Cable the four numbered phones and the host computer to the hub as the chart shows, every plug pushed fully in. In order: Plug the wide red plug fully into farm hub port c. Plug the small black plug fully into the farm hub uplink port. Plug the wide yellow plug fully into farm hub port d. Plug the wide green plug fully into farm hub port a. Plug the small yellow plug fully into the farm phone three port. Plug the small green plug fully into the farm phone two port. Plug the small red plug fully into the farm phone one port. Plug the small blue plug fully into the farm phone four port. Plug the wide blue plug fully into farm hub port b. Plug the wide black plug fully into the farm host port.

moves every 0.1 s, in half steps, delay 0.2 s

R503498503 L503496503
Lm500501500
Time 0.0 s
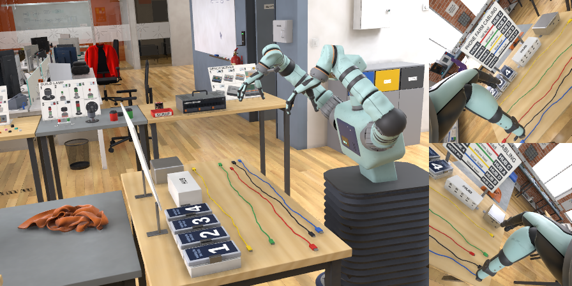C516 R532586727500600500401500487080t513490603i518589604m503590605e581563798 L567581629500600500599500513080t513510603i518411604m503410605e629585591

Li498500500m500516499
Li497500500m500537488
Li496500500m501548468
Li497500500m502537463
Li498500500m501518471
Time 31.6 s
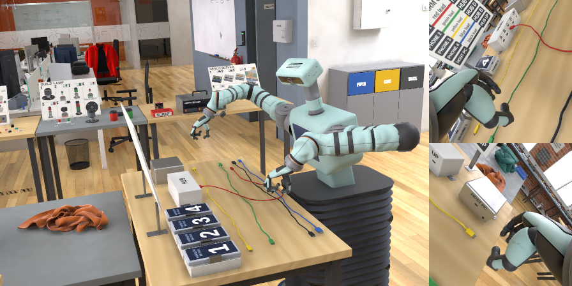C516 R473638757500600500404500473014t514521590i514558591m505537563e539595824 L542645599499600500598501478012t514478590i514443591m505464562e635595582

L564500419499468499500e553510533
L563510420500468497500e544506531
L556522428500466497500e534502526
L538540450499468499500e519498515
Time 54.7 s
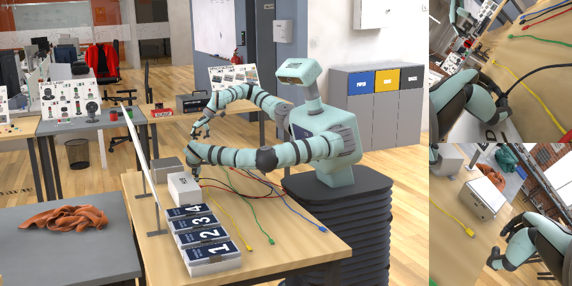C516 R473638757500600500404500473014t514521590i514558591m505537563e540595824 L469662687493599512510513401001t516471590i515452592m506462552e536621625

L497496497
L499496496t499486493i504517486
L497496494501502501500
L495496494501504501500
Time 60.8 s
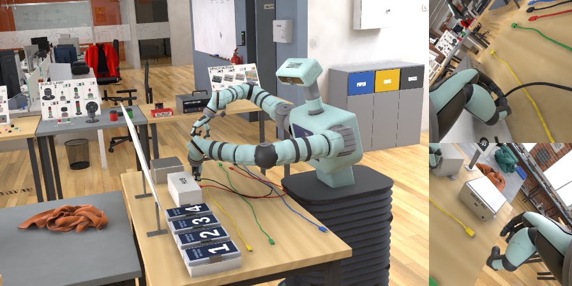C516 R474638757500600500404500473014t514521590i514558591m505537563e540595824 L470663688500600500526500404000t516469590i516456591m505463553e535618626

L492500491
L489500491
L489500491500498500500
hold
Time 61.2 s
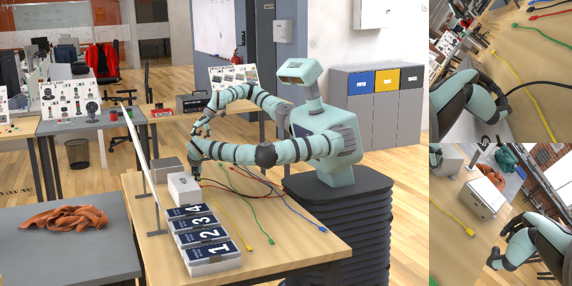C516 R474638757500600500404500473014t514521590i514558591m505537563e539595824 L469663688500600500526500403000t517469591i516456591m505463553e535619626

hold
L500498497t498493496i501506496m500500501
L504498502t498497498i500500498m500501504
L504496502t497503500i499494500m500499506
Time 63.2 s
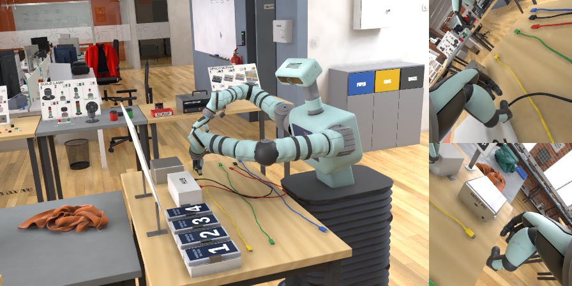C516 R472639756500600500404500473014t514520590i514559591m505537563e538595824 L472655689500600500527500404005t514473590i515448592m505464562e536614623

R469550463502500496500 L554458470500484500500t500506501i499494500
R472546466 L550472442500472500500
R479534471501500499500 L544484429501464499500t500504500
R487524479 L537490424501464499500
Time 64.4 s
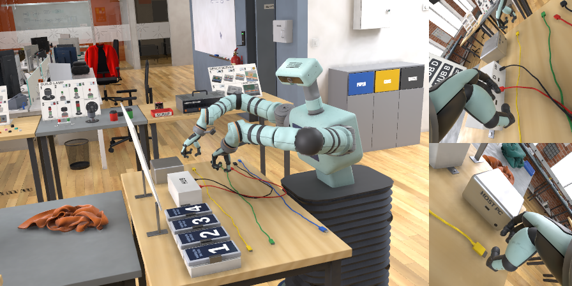C516 R462655745505600501404505473015t514520590i514559591m505537563e523604814 L496642654499600500578501437014t514480590i514442592m505463562e567595588

L532492425499466499500
L531492424500464500500
L530492425500464500500
L531490427499464499500
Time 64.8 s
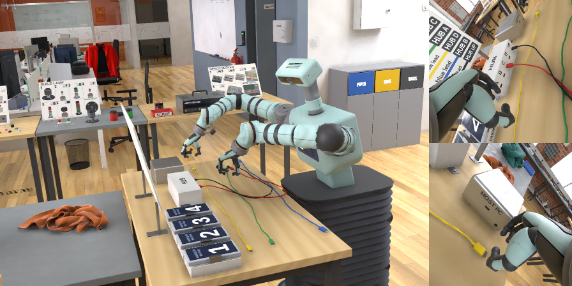C516 R462655745505600501404505473015t514520590i514559591m505537563e523604814 L502641638499600500592501460014t514480590i514442592m505463562e581592581

L531490427499464499500
L531492427499464499500
L531492427499464499500
L530492428500464500500
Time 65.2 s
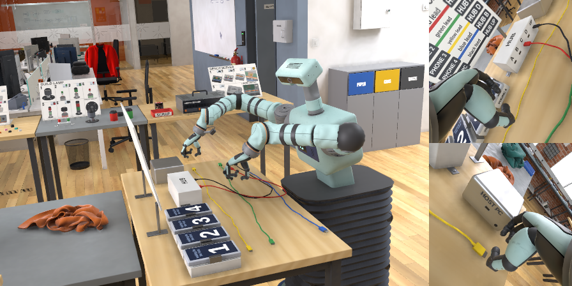C516 R462655745505600501404505473015t514520590i514559591m505537563e523604814 L509639621499600500599501488014t514480590i514442592m505463562e595591578

L528492432500468500500
L526492439499472499500
L520492453499476499500
L515494468500484500500
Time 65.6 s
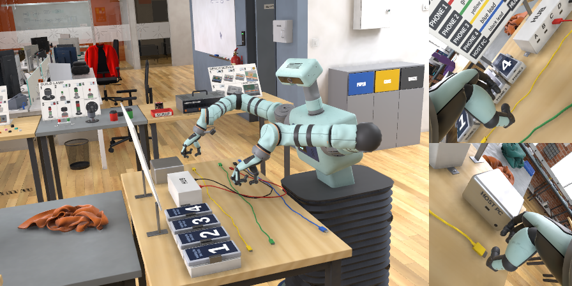C516 R462655745505600501404505473015t514520590i514559591m505537563e523604814 L515638605499600501599501514014t514480590i514442592m505463562e606592577

R501498501 L508496485499492501500
hold
L501498501499500499500
hold
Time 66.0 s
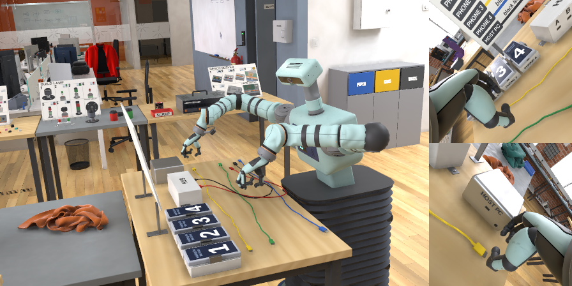C516 R462655745505600502404505473015t514520590i514559591m505537563e523604814 L518638598499600500596501527014t514480590i514442592m505463562e611592577

hold
L503496500
hold
R503496500
hold
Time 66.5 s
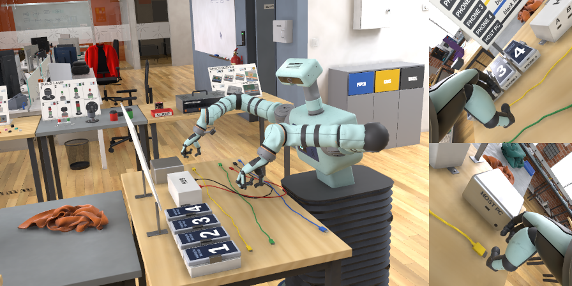C516 R462655745505600502404505473015t514520590i514559591m505537563e523604814 L518638597500600500596500527014t514480590i514442592m505463562e611592577

hold
R506518497
R509538495499502499500t500502500i500498500m500500499
R506544495t500501500i500499500
R504544496500502500500t500502500i500498500
R506540497t500500501i500500501
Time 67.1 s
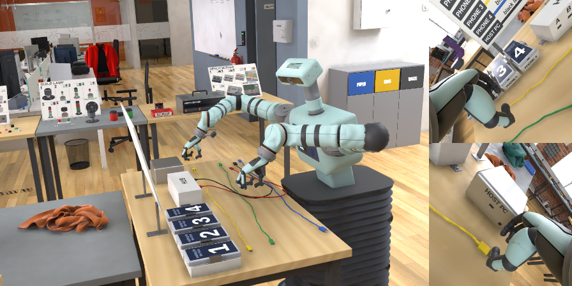C516 R463660744505600501404505474015t514520590i514559591m505537563e522606814 L518638597500600500596500527014t514480590i514442592m505463562e611592577

R504530499t500500501m500500501
R504522499t500499500
R503516500
Rt500500499i500500499
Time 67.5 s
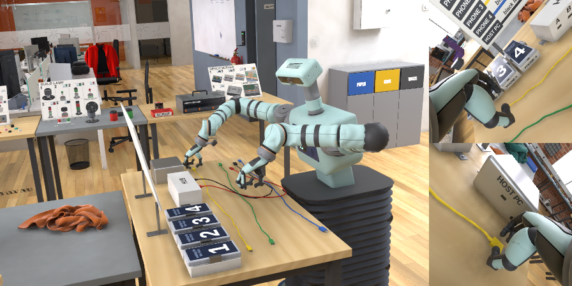C516 R464669744505600501403505474013t514521591i514558592m505537562e521610813 L518638597500600500596500527014t514480590i514442592m505463562e611592577

hold
hold
R501500501
R501500501500502500500
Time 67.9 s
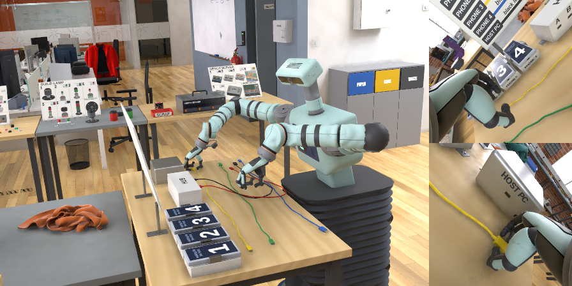C516 R464671743505600501403505474013t514521590i514558591m505537563e521611813 L518638597500600500596500527014t514480590i514442592m505463562e611592577

R503500503t500505500i500496501
hold
hold
Rt501502500i501496501
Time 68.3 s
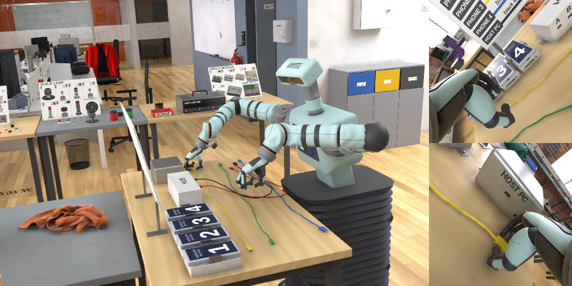C516 R464671743505600501403505475010t514523590i514556591m505537563e521611813 L518638597500600500596500527014t514480590i514442592m505463562e611592577

Rt501501500i501496501
Rt500501500i500496501
Rt500499500i500499500
Rt500503498i500496498m500500498
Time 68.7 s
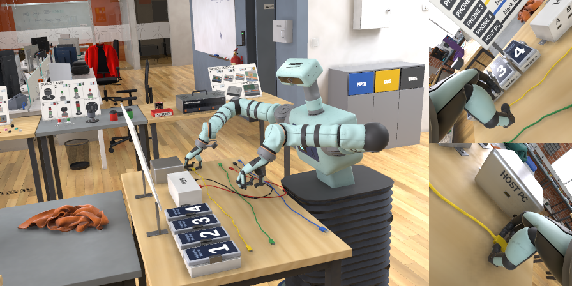C516 R464671744505600501403505475006t515526591i515552591m505537563e521611813 L518638597500600500596500527014t514480590i514442592m505463562e611592577

R503500503t501508496i501493496m500500497
Rt501510496i501492496
Rt501510496i502491496m500500497
Rm500500497
Ri502490496
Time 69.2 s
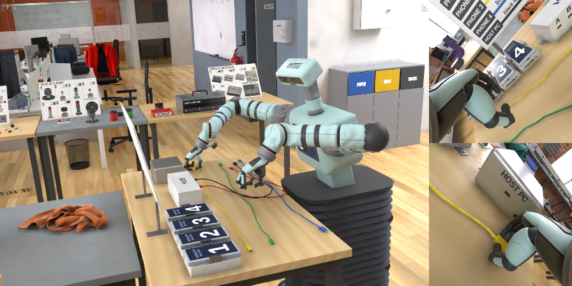C516 R464671744505600501403505475005t515526590i515551591m505537560e521611813 L518638597500600500596500527014t514480590i514442592m505463562e611592577

Rm500500497
hold
R501492501t502514493i502486493m500500497
R501478501t501515492i502485492
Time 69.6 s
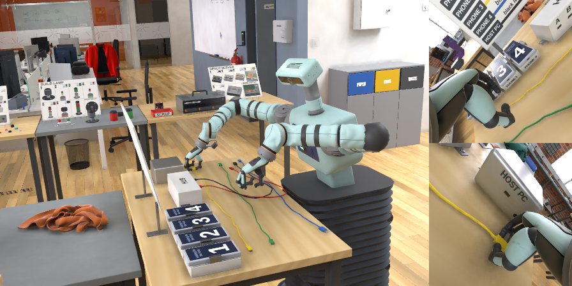C516 R464671744505600501403505475004t515527590i516551591m505537557e521611813 L518638597500600500596500527014t514480590i514442592m505463562e611592577

R497460497501496499500t502517491i503484490m500500498
R495448491501488499500m500501498
R488440484500480500500
R480440478500472500500
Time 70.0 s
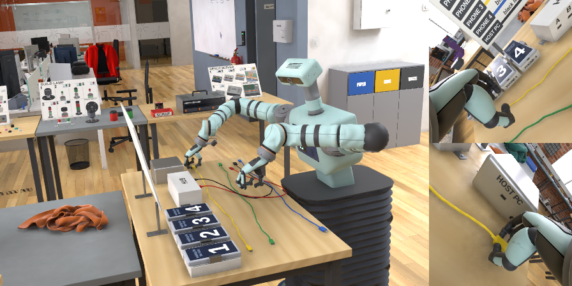C516 R463667744505600502404506474004t515527590i516551592m505537554e521609813 L518638598500600500596500527014t514480590i514442592m505463562e611592577

R476446473501468499500
R473448470501464499500
R473452467501462499500
R478456466501464499500
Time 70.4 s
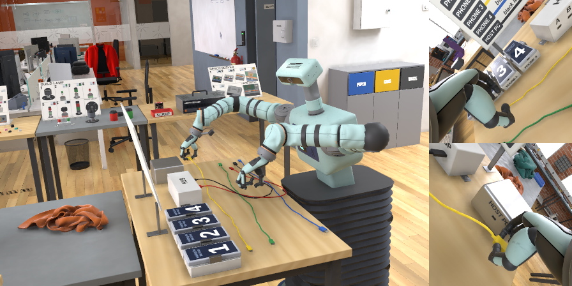C516 R459655739506600504410507456005t515527590i515551592m505538553e519607810 L518638597500600500596500527014t514480590i514442592m505463562e611592577

R486464464500464500500
R492474459500462500500
R498484456503462500500
R504492453501464499500
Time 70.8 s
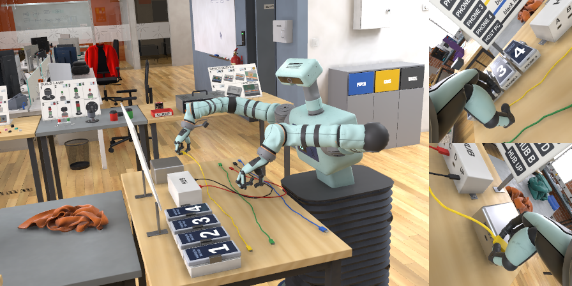C516 R454646731506600506427508432005t515527590i515551592m505538553e513607803 L518638597500600500596500527014t514480590i514442592m505463562e611592577

R507496451500464500500
R508498449501462501500
R508496449500462500500
R508496449501464499500
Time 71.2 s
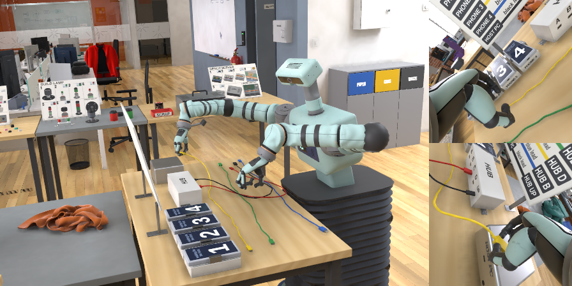C516 R454644721504600509449510414005t515527590i515551592m505538553e508609794 L518638597500600500596500527014t514480590i514442592m505463562e611592577

R514498450501464499500
R524500446501464499500
R539500444501464501500
R557502441501462501500
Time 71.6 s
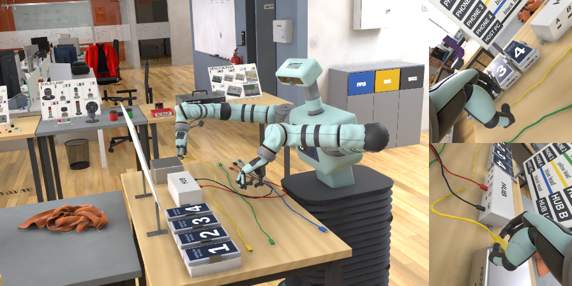C516 R456644709502599511476511404005t515527590i515551592m505538553e503611783 L518638597500600500596500527014t514480590i514442592m505463562e611592577

R576504440501464499500
R587504441500466497500e493502466
R587510441501468499500
R584520441501468499500
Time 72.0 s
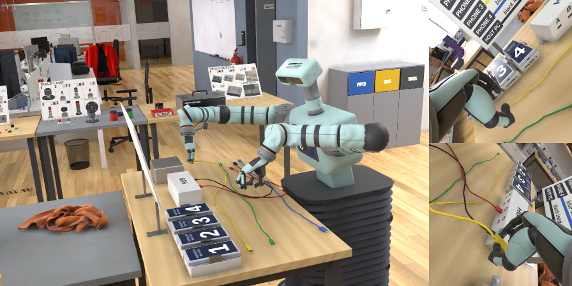C516 R467645696499599513504513401005t515527590i515551592m505538553e501613775 L518638597500600500596500527014t514480590i514442592m505463562e611592577

R565536450500474497500
R532552464500484497500
R504554480500492500500
R493544493
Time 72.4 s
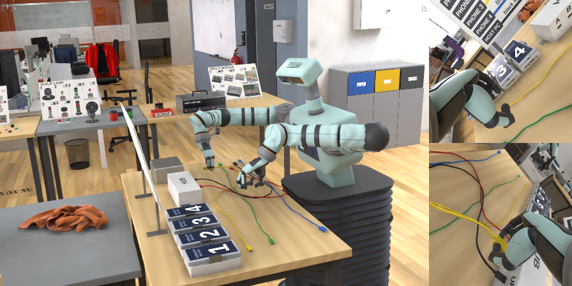C516 R485651683497599513526514405005t515527590i515551592m505538553e500615767 L518638597500600500596500527014t514480590i514442592m505463562e611592577

R493528501
R497510503
hold
hold
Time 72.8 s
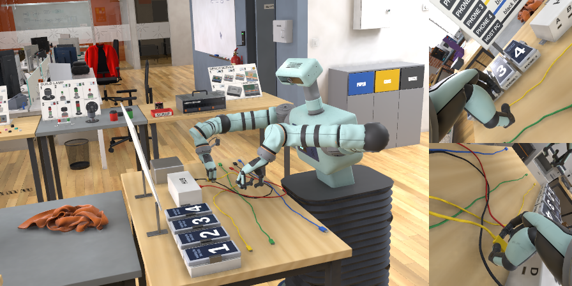C516 R484661680497599513530514406005t515527590i515551592m505538553e500621764 L518638597500600500596500527014t514480590i514442592m505463562e611592577

hold
hold
hold
R501496504
hold
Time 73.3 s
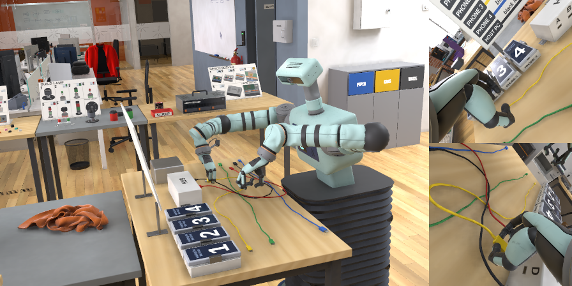C516 R484661680496599513530514406005t515527590i515551592m505538553e500622764 L518638597500600500596500527014t514480590i514442592m505463562e611592577

hold
hold
R493498501499498499500
R485500498496496498500
R475500493493496498500
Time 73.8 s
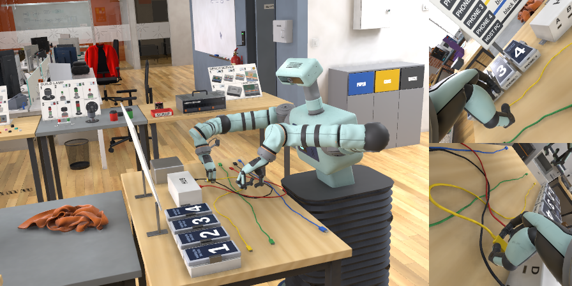C516 R484661680496599513530514406005t515527590i515551592m505538553e500622764 L518638597500600500596500527014t514480590i514442592m505463562e611592577

R469500493493498498500
R472500496494498500500
R478498496496498501500
R483496496
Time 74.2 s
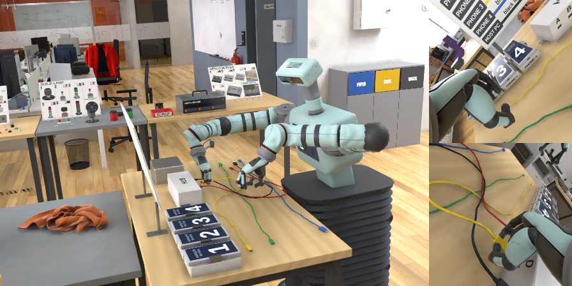C516 R478662678498600509532510406005t515527590i515551592m505538553e500624761 L518638597500600500596500527014t514480590i514442592m505463562e611592577

R487496498
hold
hold
hold
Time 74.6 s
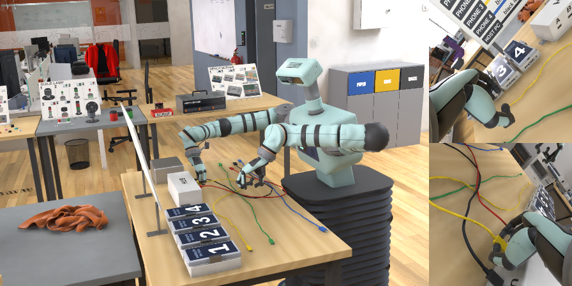C516 R474662677498600508533508406005t515527590i515551592m505538553e500624758 L518638597500600500596500527014t514480590i514442592m505463562e611592577

R500498503497500500500
R499498501t501517491i504484489
R497498503497500500500
R497496503497500500500
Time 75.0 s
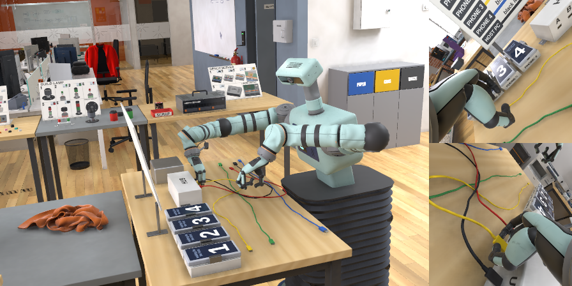C516 R473662677498600507533507406005t515527590i515551592m505538553e500624758 L518638597500600500596500527014t514480590i514442592m505463562e611592577

R497496500497500500500
R497496500
R497496500
R496496501
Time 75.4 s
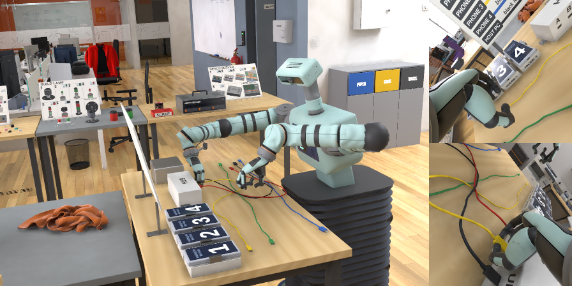C516 R472662677498600505533505406005t514527590i515551592m505538553e500625757 L518638597500600500596500527014t514480590i514442592m505463562e611592577

R497498503
R496498501
R493498501
R491498502
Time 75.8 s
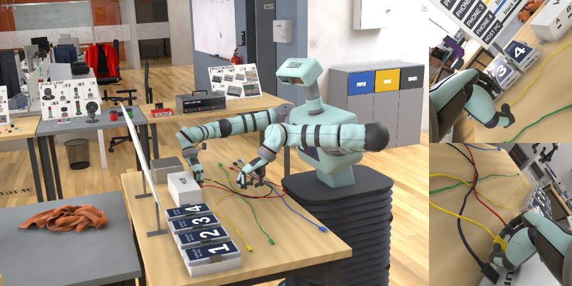C516 R471662676498600505534505406005t514527590i515551592m505538553e500625757 L518638597500600500596500527014t514480590i514442592m505463562e611592577

hold
hold
hold
R494498503t501519490i504482487
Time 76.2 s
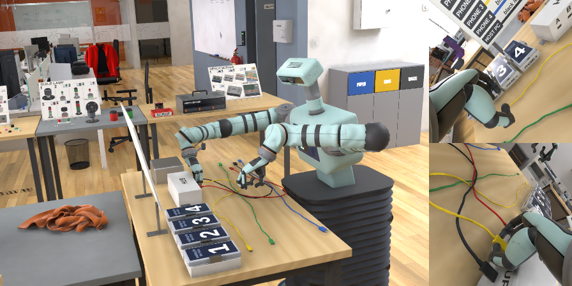C516 R471662676498600505534505406005t515527591i515551592m505538553e500625756 L518638597500600500596500527014t514480590i514442592m505463562e611592577

Ri504481487
R491498502t501519489
R490498501
R489498499
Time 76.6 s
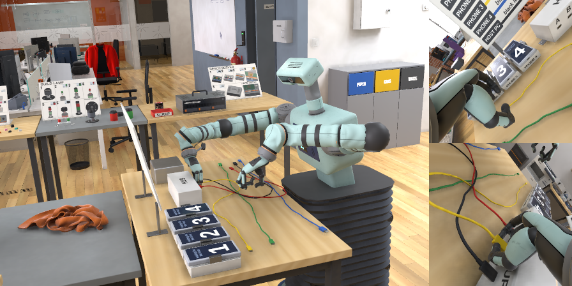C516 R470662676498600505534505406005t516527591i516551592m505538553e500625755 L518638597500600500596500527014t514480590i514442592m505463562e611592577

R489498499
hold
hold
hold
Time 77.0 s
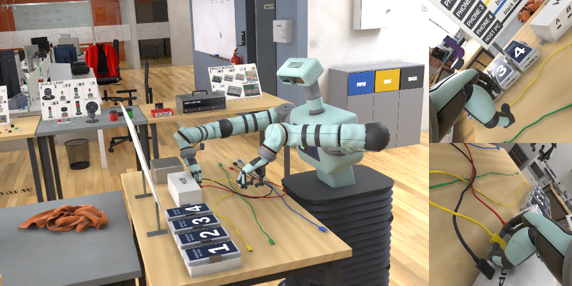C516 R469662676498600505534505406005t517527591i516550592m505538553e501625754 L518638597500600500596500527014t514480590i514442592m505463562e610592577

R497498503t499511495i501490494
R500498503t500499500i500499500
R501498501i500501500
Rt500498500i500502500
R503498503t499498500i500503500
R505496503t500498500i500504500
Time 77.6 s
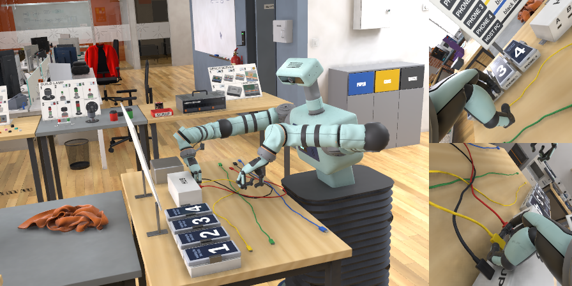C516 R469662676498600505534505406006t517525591i516551592m505538553e500625754 L518638597500600500596500527014t514480590i514442592m505463562e610592577

R510498505500502500500t500498500
R515500505503504500500t500499500i500504501
R519502507504506502500
R519502507504508502500
